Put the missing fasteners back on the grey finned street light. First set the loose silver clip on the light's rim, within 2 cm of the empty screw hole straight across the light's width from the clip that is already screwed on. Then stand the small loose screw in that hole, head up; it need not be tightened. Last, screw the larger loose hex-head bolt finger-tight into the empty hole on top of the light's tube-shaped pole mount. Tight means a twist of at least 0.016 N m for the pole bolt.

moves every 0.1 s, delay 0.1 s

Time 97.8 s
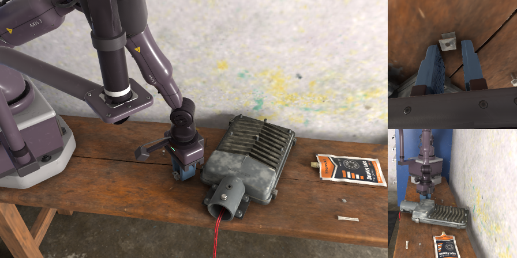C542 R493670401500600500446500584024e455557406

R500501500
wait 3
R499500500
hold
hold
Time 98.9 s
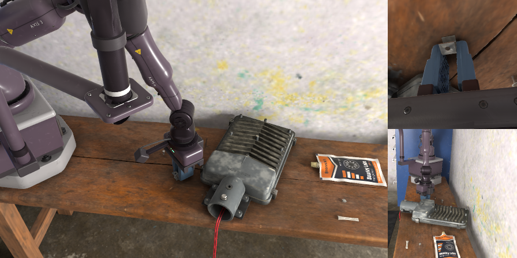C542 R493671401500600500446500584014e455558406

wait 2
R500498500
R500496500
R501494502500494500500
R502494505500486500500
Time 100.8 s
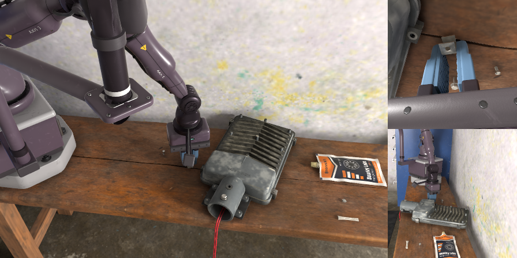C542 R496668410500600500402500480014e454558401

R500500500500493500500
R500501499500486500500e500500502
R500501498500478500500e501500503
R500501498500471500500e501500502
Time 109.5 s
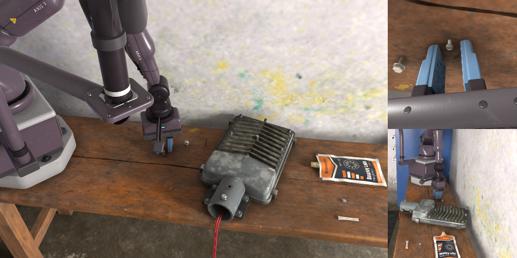C542 R479670422500600500402500480022e453551420

hold
hold
hold
hold
R500500500500500500497
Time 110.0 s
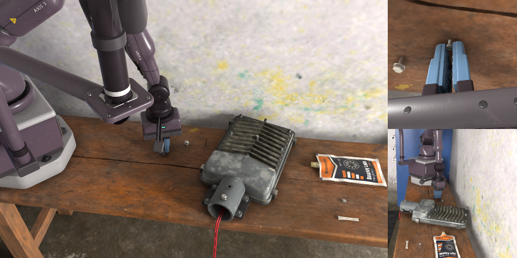C542 R479670422500600500402500480006e453551420

hold
R500500500500500500505
hold
hold
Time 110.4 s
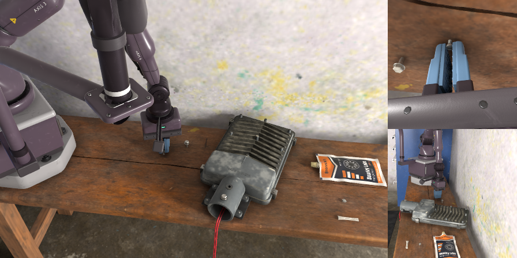C542 R479670422500600500402500480006e453551420

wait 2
R501494499
R503488498
R506483497500496500500
R510481494500491500500
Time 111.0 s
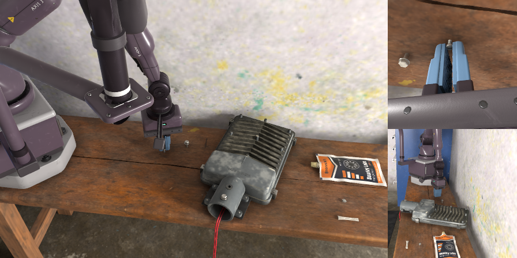C542 R480667422500600500402500479006e451549419

R517485488500480500500e496495488
R524491483500469500500
R528494480500463501500
R529495479500462500500
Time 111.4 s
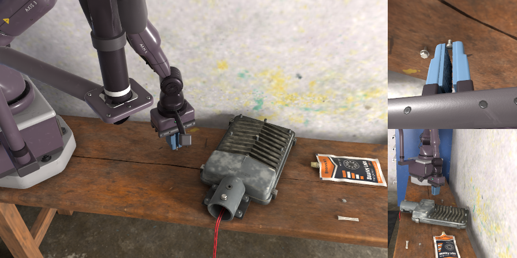C542 R488661416500600500416500446006e449547413

R528497479500466500500
R525498480500473500500
R518500483500485499500
R512502488500495499500
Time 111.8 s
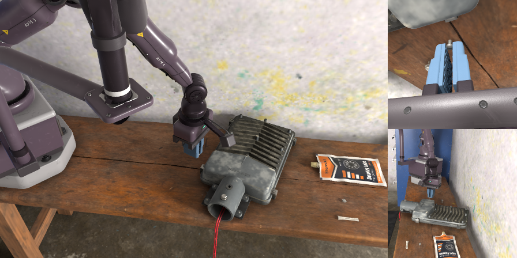C542 R500659407499600500449500414006e451553402

R506503493500499500500
R503502497
hold
R500501500
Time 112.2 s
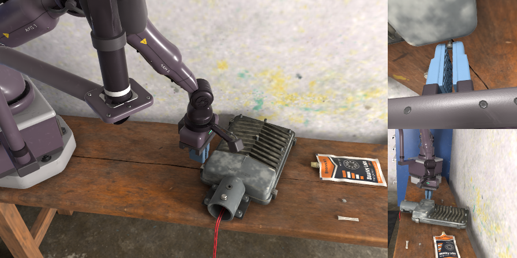C542 R502660404500600500451500413006e452556400

hold
hold
R500503500
R500506500
R500507500
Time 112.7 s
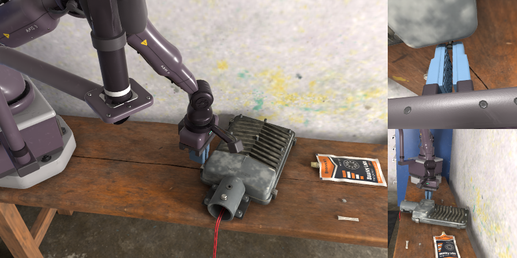C542 R502661404500600500451500413006e453556400

R500506500
R500504500
R500503500
R500503501
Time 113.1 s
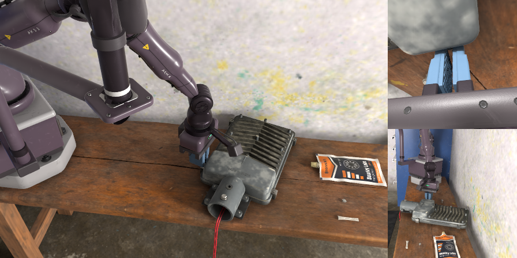C542 R502664404500600500451500413006e454558400

R500503501
R500502500
R500502500
hold
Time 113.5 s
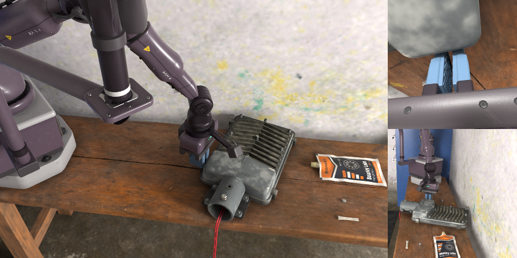C542 R502665404500600500451500413006e454559400

hold
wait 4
R500500500500500500510
hold
hold
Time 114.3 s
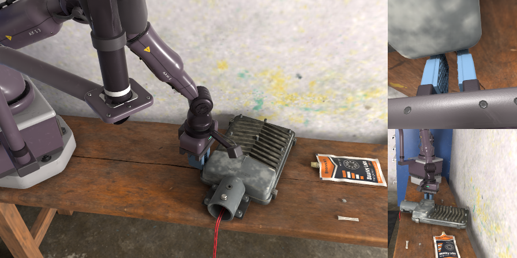C542 R502665405500600500451500413016e454559400

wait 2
R500499500
R500497500
R499495500
R498493501500500500510
R495490503
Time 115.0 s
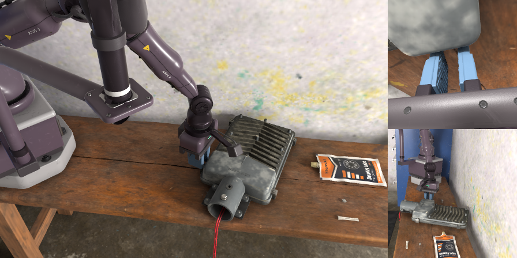C542 R502664405500600500451500413016e454558400

R492488503500501500500
R493491501500507500500
R496495498500515500500
R497497497500524500500
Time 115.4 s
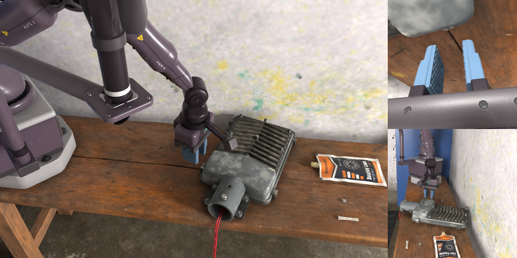C542 R499660405500600500447500415026e451553401

R497497496500531500500
R498497495500533500500
R499496496500532500500
R499497497500527500500
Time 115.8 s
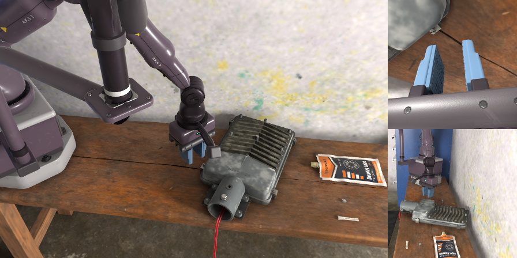C542 R498658404500600500416500445026e451551403

R500498498500519500500
R500499499500510500500
hold
R500500500
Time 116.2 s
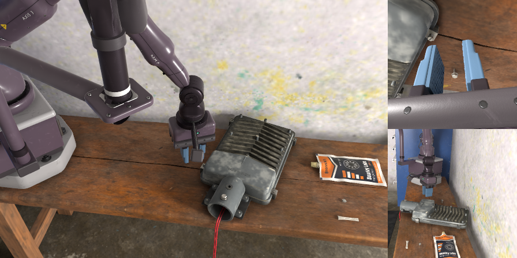C542 R498657403500600500404500473026e450550406

hold
R500500502
R498503511
R497506523
R495510536
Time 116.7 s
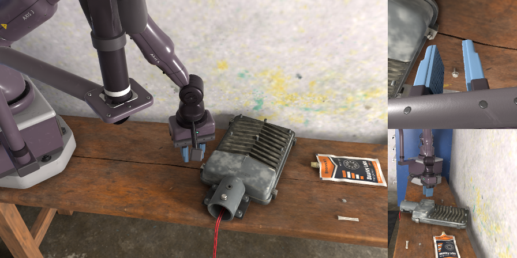C542 R498658405500600500404500473026e451550407

R493512545
R494510540
R496507529
R498504515
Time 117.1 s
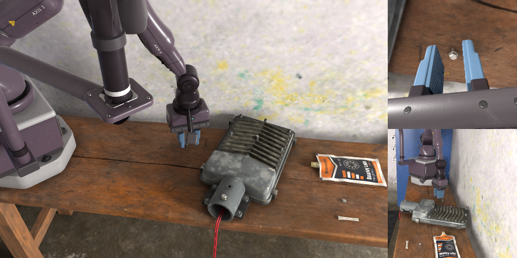C542 R495662422500600500404500473026e453551417

hold
R500500500
hold
R500500500
R500503500500497501500
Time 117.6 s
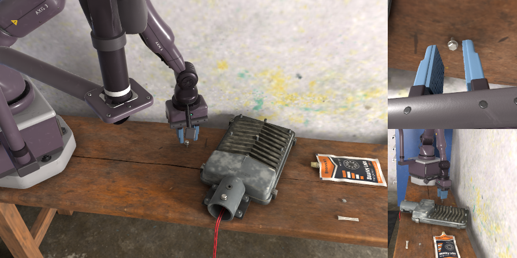C542 R495663426500600500404500473026e453552419

R500506500500494501500
R500508501500493500500
R500509501500494499500
R500508500
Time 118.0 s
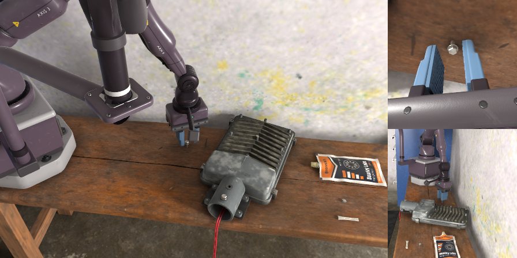C542 R495666426500600500406500465026e454554419

R500506500500499500500
hold
R500501500500500500481
hold
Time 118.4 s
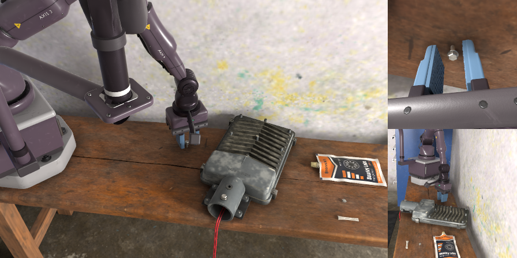C542 R495668426500600500407500463026e455556419

hold
hold
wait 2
R501490497
R503479493
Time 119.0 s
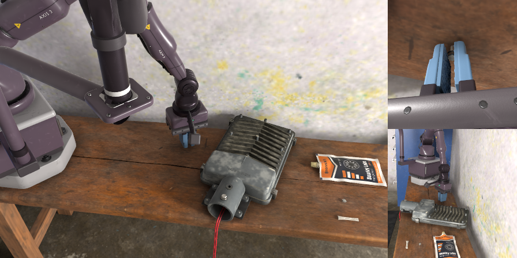C542 R495668426500600500407500463009e456556419

R507468488
R509462483500498500500e485480491
R513468475500493500500
R517479467500487500500
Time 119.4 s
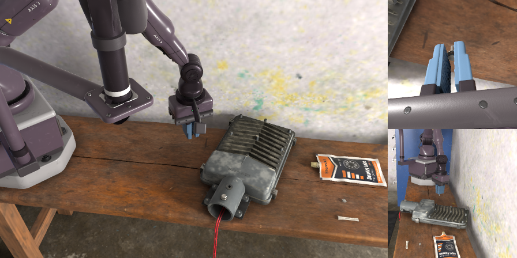C542 R498653419500600500408500461009e450548415

R520487461500483500500
R521492458500481501500
R522495457500480500500e505515477
R522497457500479500500e507517485
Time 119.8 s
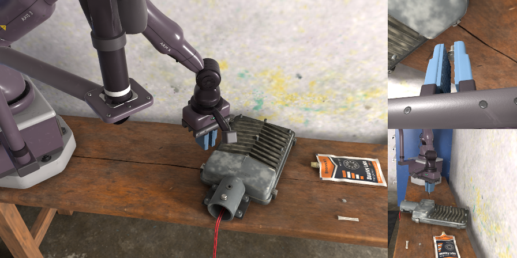C542 R507648402499600500421500438009e450550405

R522499457500478500500e509521486
R521502458500477500500e509524485
R517502466500481499500e508521489
R512502476500487499500
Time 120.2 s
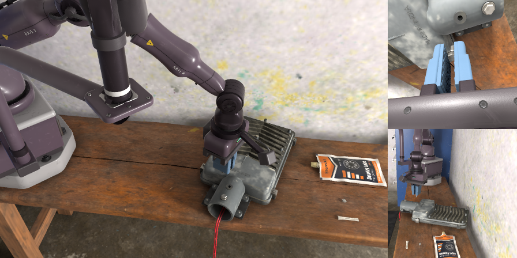C542 R516648384499600500446500416009e453559397

R507501488500493500500
R502500496
R501500500499500499500
R500500500499500499500
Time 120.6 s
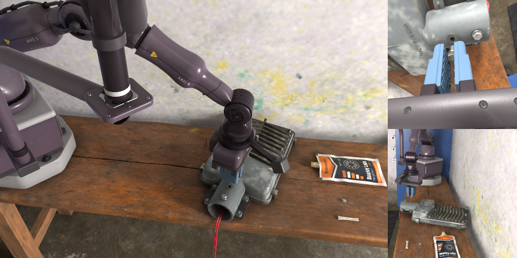C542 R519648379499600501454500411009e455564395

hold
hold
R500502500
R500505500
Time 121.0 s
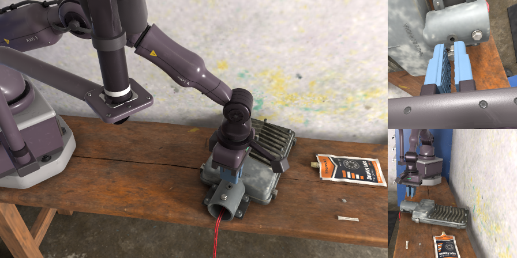C542 R519648379500600500454500411009e455563395

R500507500
R500508500
R500508500
R500506500
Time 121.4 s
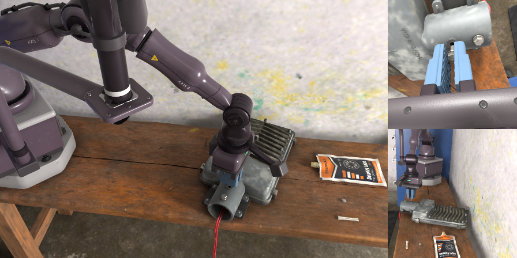C542 R519651379500600500454500411009e455565395

R501503500
hold
R500501501
hold
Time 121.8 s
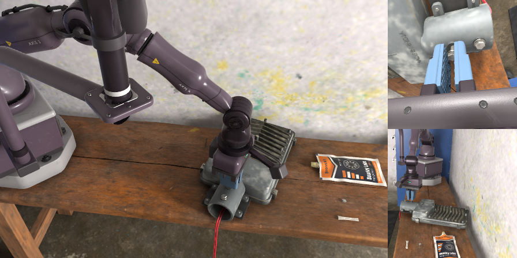C542 R519653379500600500454500411009e456566395

R500500500
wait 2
R500501500
R500503500
R500504500
R500504500
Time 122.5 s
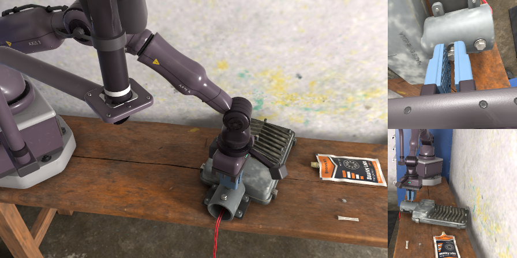C542 R519653379500600500454500411009e456566395

R500503500
R500503500500503500500
R500502500500519500500
R500501500500536500500
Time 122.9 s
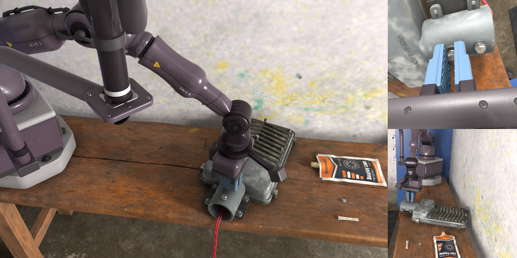C542 R519655379500600500452500412009e456567395

R500500500500547500500
R500500500500553500500
R500500500500555500500
R500500500500555500500
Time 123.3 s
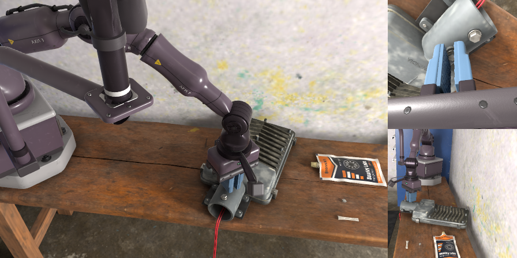C542 R519655379500600500408500461009e458567398

R500500500500555500500
R500500500500556500500
R500500500500556500500
R500500500500555500500
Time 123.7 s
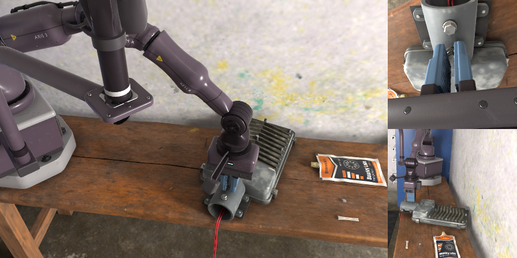C542 R519655379500600500410500543009e459567403

R500500500500555500500
R500500500500556500500e504504514
R500500500500556500500
R500500500500555500500
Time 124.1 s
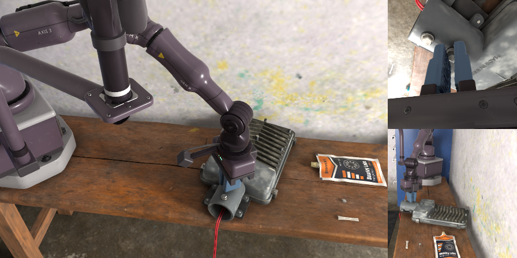C542 R519655379500600500473500596009e460568408

R500500500500555500500
R500500500500555500500
R500500500500555500500
R500500500500555500500
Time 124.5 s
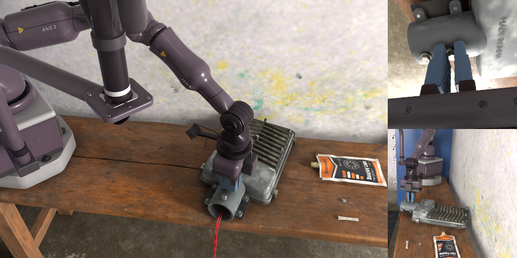C542 R519655379500600500554500584009e462570412

R500500500500555500500
R500500500500556500500
R500500500500556500500
R500500500500555500500
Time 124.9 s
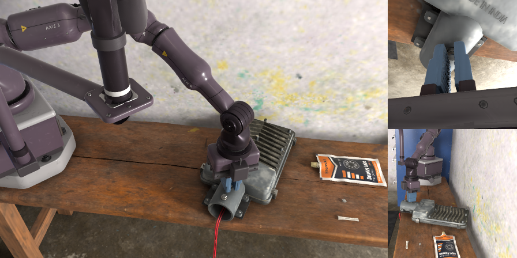C542 R519655379500600500599500516009e463573416

R500500500500555500500e502508510
R500500500500556500500
R500500500500556500500
R500500500500554500500
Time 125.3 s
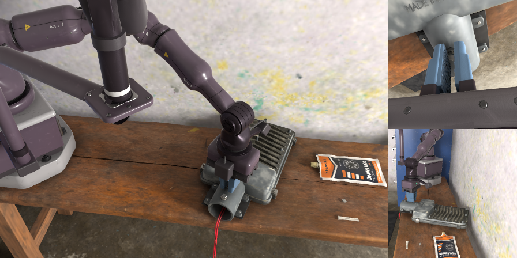C542 R519655379500600500577500436009e464576420

R500500500500550500500
R500500500500544500506
R500500500500527500500
hold
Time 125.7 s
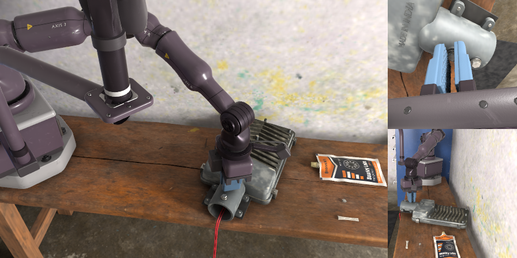C542 R519655379500600500512500401015e464578422

hold
R500500500500497500500
R500500500500481500500
R500500500500464500500
